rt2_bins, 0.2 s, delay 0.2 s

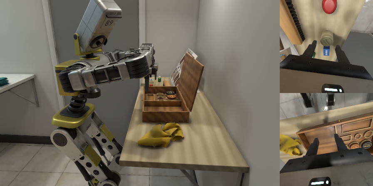R 333 61 963, 0 0 -100, -16 99 0, 52. L 294 512 892, 1 26 -97, -100 2 0, 63. Base. Camera 494 -969 1311, -18 92 -34, 98 19 -1

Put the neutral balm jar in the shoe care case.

0 128 128 128 128 128 128 135 128 128 120 128 128 128 110 128 128 128
